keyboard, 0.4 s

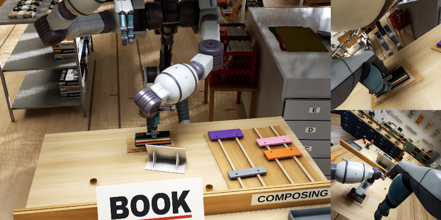R -160 525 1510, 0 100 0, 16 0 -99, 119, tips 21 -14 152, 30 130 154, 6 130 155. L -68 950 1445, 1 100 2, 9 2 -100, 23, tips 23 -36 153, 30 -80 154, 6 -80 154. Base. Camera 1022, -1 50 86, 100 2 0

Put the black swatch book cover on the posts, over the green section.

L> l3 x15 thumb -1 0 -1
